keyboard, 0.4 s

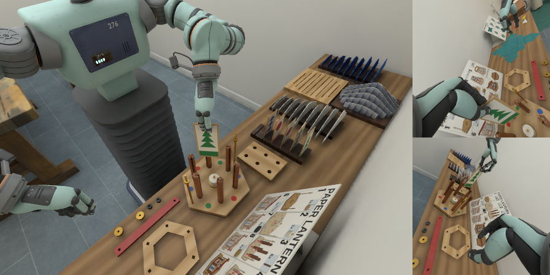R -289 399 171, 0 100 0, 100 0 8, 16, tips 13 20 104, 13 60 105, 5 36 62. L -28 358 366, 0 100 2, -2 -2 100, 0, tips 12 -32 105, 17 -42 105, 3 -45 104. Base. Camera 689, -5 74 67, 100 7 0

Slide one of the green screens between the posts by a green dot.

L> a7 f26 s41 e6
